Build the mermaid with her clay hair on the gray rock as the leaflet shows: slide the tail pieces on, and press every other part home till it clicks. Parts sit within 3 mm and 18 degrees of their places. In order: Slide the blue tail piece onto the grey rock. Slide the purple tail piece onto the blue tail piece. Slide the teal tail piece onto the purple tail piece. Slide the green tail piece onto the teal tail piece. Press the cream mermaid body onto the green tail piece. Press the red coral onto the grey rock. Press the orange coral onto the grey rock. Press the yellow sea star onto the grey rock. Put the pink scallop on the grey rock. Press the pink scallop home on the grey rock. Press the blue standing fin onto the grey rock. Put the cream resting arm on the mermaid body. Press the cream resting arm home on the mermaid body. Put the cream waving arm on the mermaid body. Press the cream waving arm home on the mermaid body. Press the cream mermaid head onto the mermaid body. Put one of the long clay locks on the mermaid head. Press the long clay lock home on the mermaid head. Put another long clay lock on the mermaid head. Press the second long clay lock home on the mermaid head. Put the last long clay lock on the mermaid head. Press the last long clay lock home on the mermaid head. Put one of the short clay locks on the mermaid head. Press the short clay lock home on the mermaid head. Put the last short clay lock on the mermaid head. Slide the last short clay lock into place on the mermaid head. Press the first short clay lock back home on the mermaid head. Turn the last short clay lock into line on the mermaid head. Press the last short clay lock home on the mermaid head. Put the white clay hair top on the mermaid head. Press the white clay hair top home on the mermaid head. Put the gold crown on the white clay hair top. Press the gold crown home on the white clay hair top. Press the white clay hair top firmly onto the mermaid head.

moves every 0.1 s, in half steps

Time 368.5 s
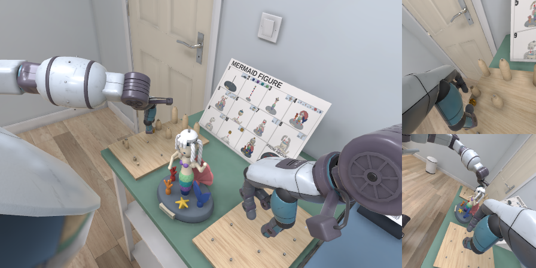C537 R536597318501600498447502585007t521538653i523578655m508554593e599552196 L463643447500600503508503400021t524470634i526414635m509446593e351578400

L497510499
L497510499
L500510500
L500508500
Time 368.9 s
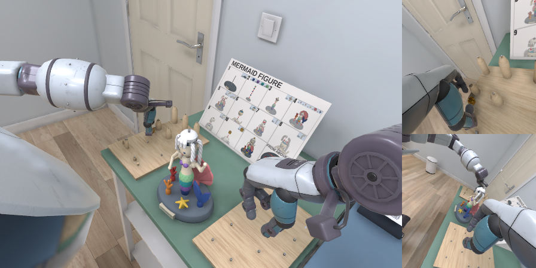C537 R536597318501600498447502585007t521538653i523578655m508554593e599552196 L463645447500600503508503400021t524470634i526414635m509446593e351578400

L500508500
L500508500
L500508500
L500510500
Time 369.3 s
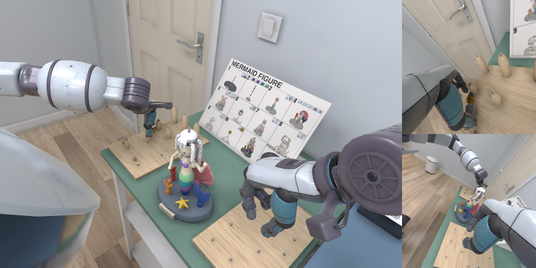C537 R536597318501600498447502585007t521538653i523578655m508554593e599552196 L463647447500600503508503400021t524470634i526414635m509446593e351579400

L500510500
L500508500
L500508500
L500508500
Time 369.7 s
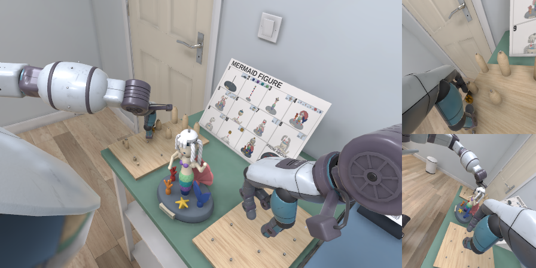C537 R536597318501600498447502585007t521538653i523578655m508554593e599552196 L463649447500600503508503400021t524470634i526414635m509446593e351579400

L500508500
L500508500
L500510500
L500500500
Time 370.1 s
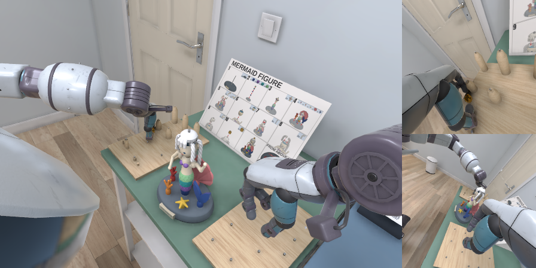C537 R536597318501600498447502585007t521538653i523578655m508554593e599552196 L463650447501600503508503400020t524470633i526413635m509446593e351579400

hold
hold
hold
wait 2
Lt500496500i500504500
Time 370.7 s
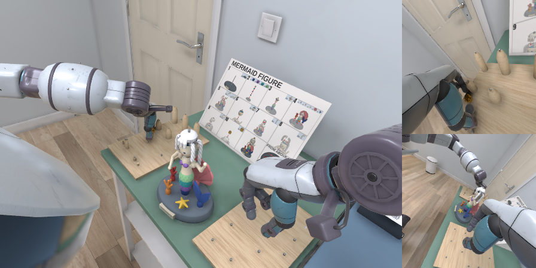C537 R536597318501600498447502585007t521538653i523578655m508554593e599552196 L463650447500600503508503400021t524470634i526413635m509446593e351579400

Lt500495500i500505500
Li500505500
Lt500497500i501505500
Li501505500
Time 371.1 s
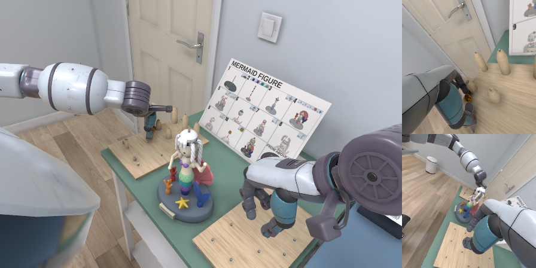C537 R536597318501600498447502585007t521538653i523578655m508554593e599552196 L463650447500600503508503400013t524466634i526419635m509446593e351579400

Lt500498500i501505500
Lt500497500i501505500
Lt500497500i500505500
Lt500496500i500505500
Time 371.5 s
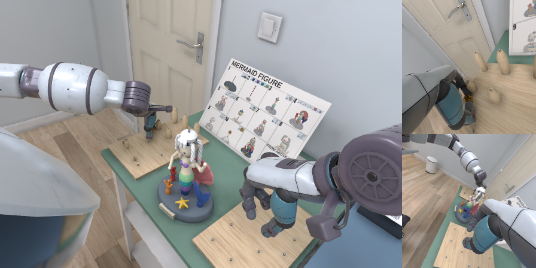C537 R536597318501600498447502585007t521538653i523578655m508554593e599552196 L463650447500600503508503400008t524464634i527425636m509446593e351579400

Lt500500499i500501499m500500499
Lt500500499m500500496
hold
L500498500t500497499i500503499m500500496
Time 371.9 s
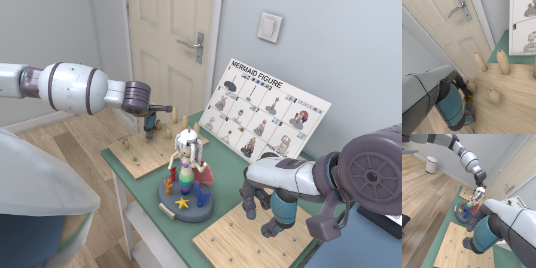C537 R536597318501600498447502585007t521538653i523578655m508554593e599552196 L463650447500600503508503400008t524464633i527425635m509446590e351579400

L500494500m500500496
L500488500
L500482500
L500482500m500500499
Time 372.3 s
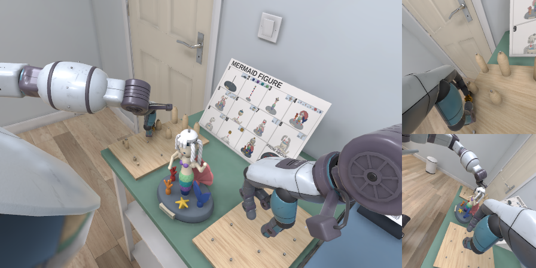C537 R536597318501600498447502585007t521538653i523578655m508554593e599552196 L463647447500600503508503400007t524464633i527426635m509446586e351579400

L500490500
L501484493
L505464481501504502500
L509440461501508502500
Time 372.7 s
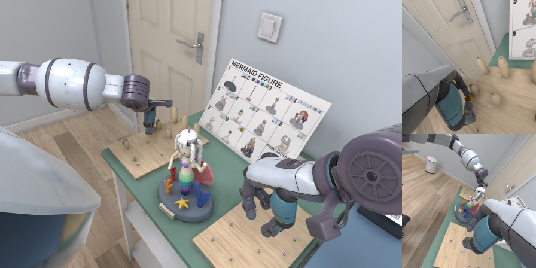C537 R536597318501600498447502585007t521538653i523578655m508554593e599552196 L463643445500600503507503400007t524463633i527426635m509446586e351578399

L517426445500512500500
L525420432500518500500
L533420429498522501500
L536422426498524501500
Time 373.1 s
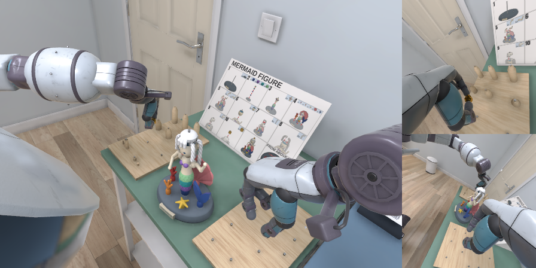C537 R536597318501600498447502585007t521538653i523578655m508554593e599552196 L468627432501600504495504400007t524463633i527426635m509446586e350576399

L537424425498524501500
L539424424498526501500e523478514
L541424423498528501500e531474517
L543426423498528501500e532476519
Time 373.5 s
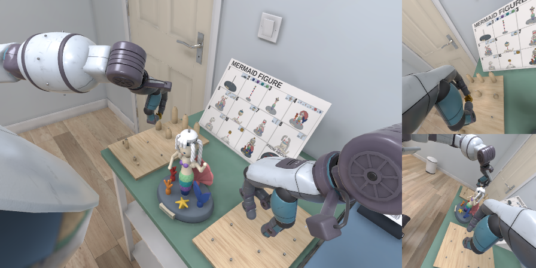C537 R536597318501600498447502585007t521538653i523578655m508554593e599551196 L476611417501600504477504403007t524463633i527426635m509446586e355572402

L542430421498528501500e538476518
L545430422498528501500e545470520
L546432419498528501500e551468522
L548434418498526501500e562466523
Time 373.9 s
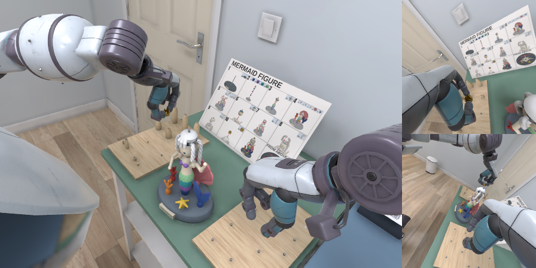C537 R536597318501600498447502585007t521538653i523578655m508554593e599552196 L484597400501600503459504409007t524463633i527426635m509446586e364567406

L549436416498526501500e566460522
L549444416498524501500
L546456415498520501500
L543472423498516501500
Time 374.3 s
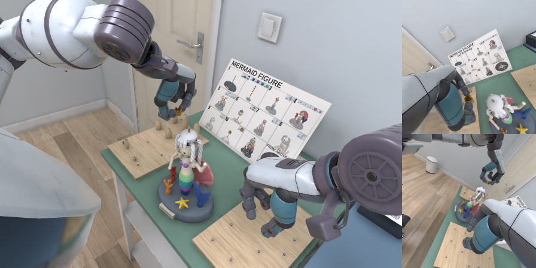C537 R536597318501600498447502585007t521538653i523578655m508554593e599552196 L494585383501600503444503417007t524463633i527426635m509446586e378559410

L538490436498512501500
L526502454
L516504471497504499500
L509502485
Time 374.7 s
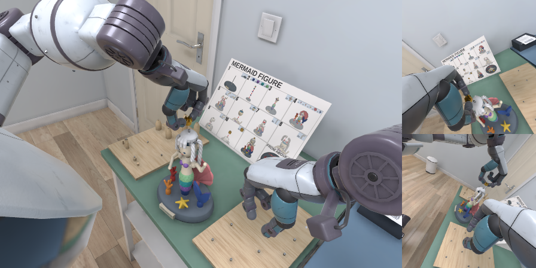C537 R536597318501600498447502585007t521538653i523578655m508554593e599552196 L500584372501600502440503420007t524463633i527426635m509446586e389556412

L504502494500502500500
hold
hold
hold
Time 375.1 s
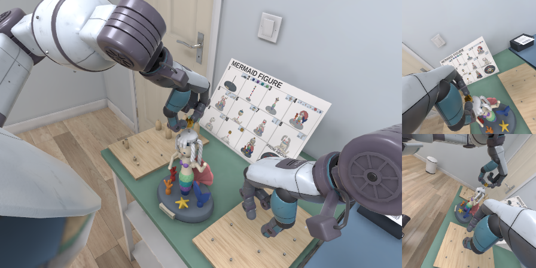C537 R536597318501600498447502585007t521538653i523578655m508554593e599552196 L500584372501600502439503421007t524463633i527426635m509446586e390556412

hold
L500502500500496500500e502492499
L501504502500490500500
L503506501500486500500
L503510501500484500500
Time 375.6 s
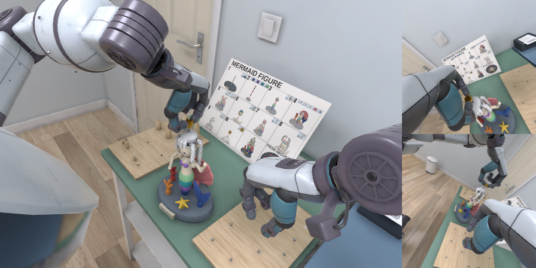C537 R536597318501600498447502585007t521538653i523578655m508554593e599552196 L500585372501600502444503417007t524463633i527426635m509446586e391555412

L501510502500488500500
L500510500
L500508500
L500508500
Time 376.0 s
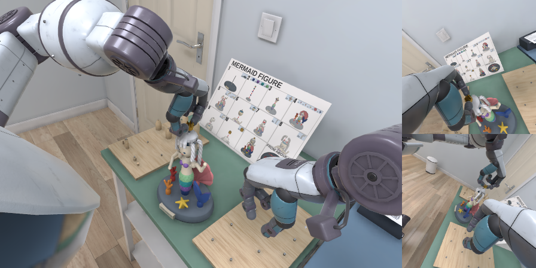C537 R536597318501600498447502585007t521538653i523578655m508554593e599552196 L501587372501600502448503415007t524463633i527426635m509446586e393555413

L500508500
L500508500
L500508500
L500508500
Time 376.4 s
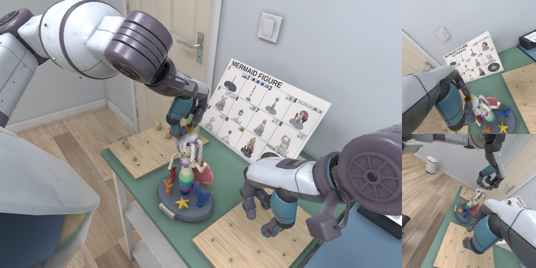C537 R536597318501600498447502585007t521538653i523578655m508554593e599552196 L501589372501600502448503415007t524463633i527426635m509446586e393556413

L500506500
hold
hold
Lt500499500i500501500
Lt500501500i500501500
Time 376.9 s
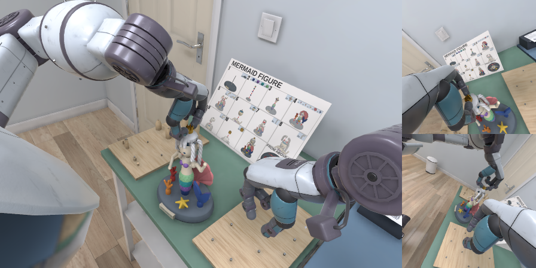C537 R536597318501600498447502585007t521538653i523578655m508554593e599552196 L501589372501600502448503415008t524463633i527426635m509446586e393556413

Li500499500
Lt500501500
L500502500t500501500i500498500
Lt500502500i500498500
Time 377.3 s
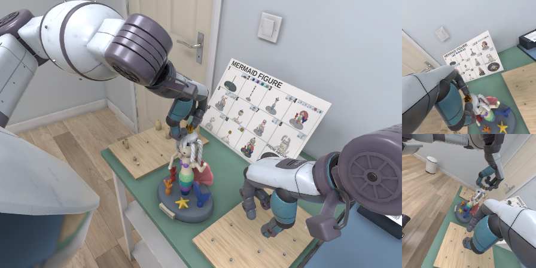C537 R536597318501600498447502585007t521538653i523578655m508554593e599552196 L501589372501600502448503415010t524465633i527424635m509446586e393556413

Lt500505500i499496500
Lt500503500i499495500m500500502
Lt501500500i499495500m500500504
Lt500497500m500500505
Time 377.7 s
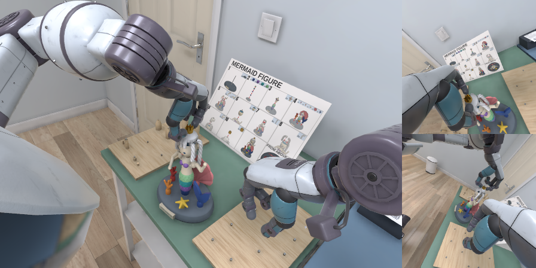C537 R536597318501600498447502585007t521538653i523578655m508554593e599552196 L501589372501600502448503415015t524468633i526419635m509446589e393556413

L500496500m500500504
L500490500m500500503
L500484500502500499500
L499482498503502497500
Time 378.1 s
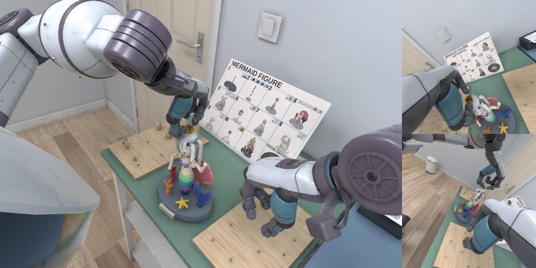C537 R536597318501600498447502585007t521538653i523578655m508554593e599552196 L501587372502600503448504415014t524466633i526418635m509446592e393555413

L498482496507504495500
L498486494508506492500
L498490496506506493500
Lm500500501
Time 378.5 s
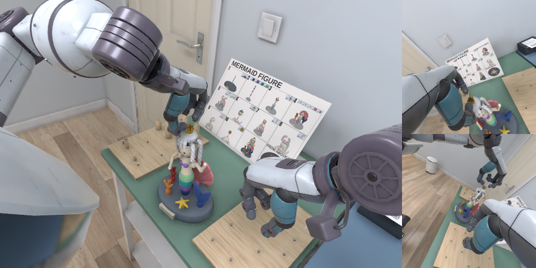C537 R536597318501600498447502585007t521538653i523578655m508554593e599552196 L500584371507600507445510417014t524466633i526418635m509446592e391555413

L500498500502500499500
hold
hold
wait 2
Lt500497500i500504500
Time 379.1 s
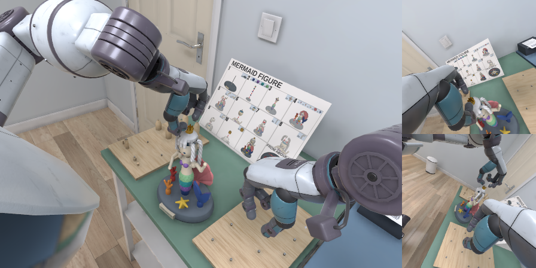C537 R536597318501600498447502585007t521538653i523578655m508554593e599552196 L500584371507599508445510417013t524466633i526418635m509446593e391555413

Lt500496500i501505500
Lt500496500i501505500
Lt500497500i501505500
Li500505500
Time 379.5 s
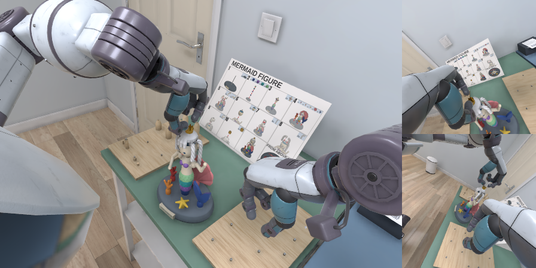C537 R536597318501600498447502585007t521538653i523578655m508554593e599552196 L501584371507599508445510417007t524462633i527424635m509446593e391555413

Lt500498500i500505500
Lt500497500i500505500
Lt500496500i501505500
Lt500496500i501505500
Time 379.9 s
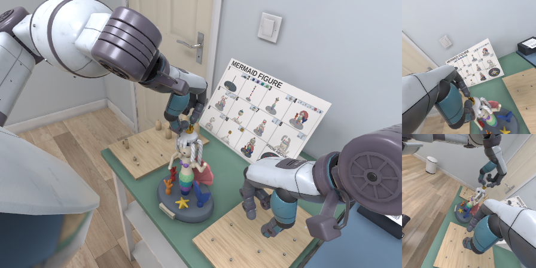C537 R536597318501600498447502585007t521538653i523578655m508554593e599552196 L501584371507599508445510417000t524458634i527430636m509446593e391555413

Lt500496500i501505500
Lt500496500
Lt500496500i500502500
Lt500495500
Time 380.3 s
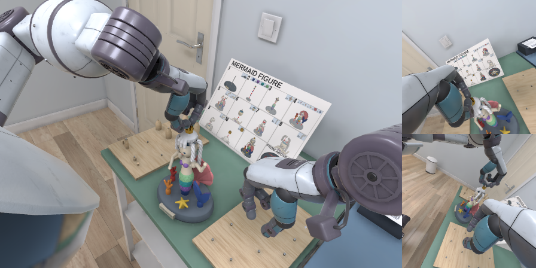C537 R536597318501600498447502585007t521538653i523578655m508554593e599552196 L501584371507599508445510417000t524454634i528435636m509446593e391555413

L498500501t500495500
L498502501t500499499i500502499
L500506500t500498498m500500497e496498500
L500510500m500501496e491496499
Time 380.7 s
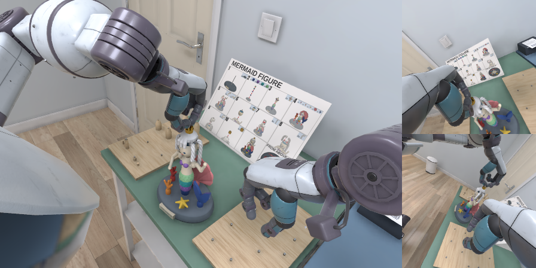C537 R536597318501600498447502585007t521538653i523578655m508554593e599552196 L500585371507599508445510417000t524452633i528435636m509446593e391555412

L500510500e494500501
L498510501t501497499i501504499m500500496
L500512500t501493497i501507496
L500516500t502490495i502511494m500500496
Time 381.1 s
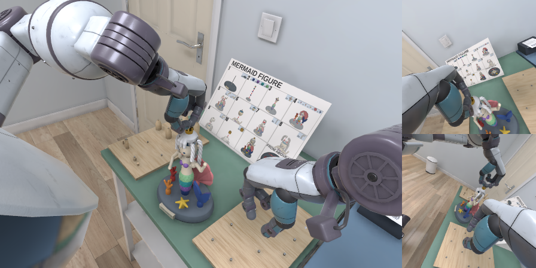C537 R536597318501600498447502585007t521538653i523578655m508554593e599552196 L500586371507599508445511417000t524451632i528436635m509446587e390555412

L500520500m500500496
L499522503m500500496
L501500502m500500496
Lm500500496
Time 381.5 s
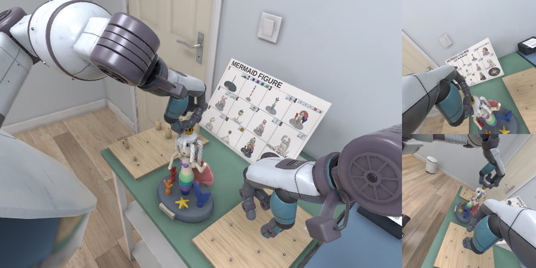C537 R536597318501600498447502585007t521538653i523578655m508554593e599552196 L500586371507599508446510417000t524450631i530437634m509446583e390555412

Lm500499497
Li500508495m500499498
Lm500498498
hold
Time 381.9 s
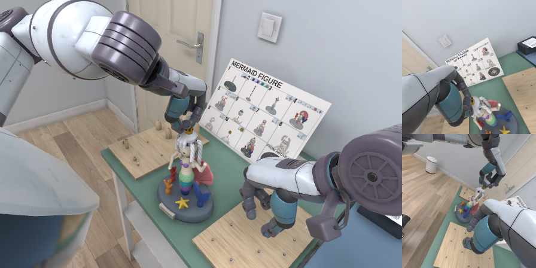C537 R536597318501600498447502585007t521538653i523578655m508554593e599552196 L500586371507599508445510417000t524450632i528437634m509445579e391555412

L498498501t502494497i501506496m500500501
L498492501t501503500i499495499m500501506
L498488501t501514502i498484501m500502512
L495488504t500518503i497481501m500500509
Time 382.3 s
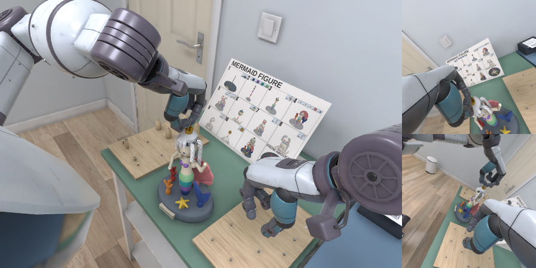C537 R536597318501600498447502585007t521538653i523578655m508554593e599552196 L500584371507599508445510417000t524454632i527431634m509446585e390555412

L485486511500504500500i498485501m500500507
L467480521500510500500t500507500m499500504
L445476528498520501500
L425472534496530502500m500500502
